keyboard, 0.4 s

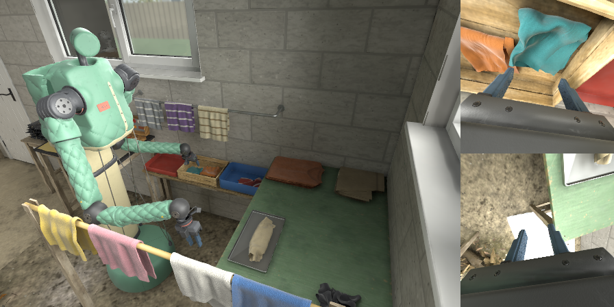R -221 1036 888, 22 97 -10, 89 -24 -38, 40. L -377 1277 1916, 15 91 38, -92 0 38, 85. Base. Camera 1974, -3 53 85, 100 6 0

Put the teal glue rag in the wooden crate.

L> f3 w4 k1 e1 j1 x40
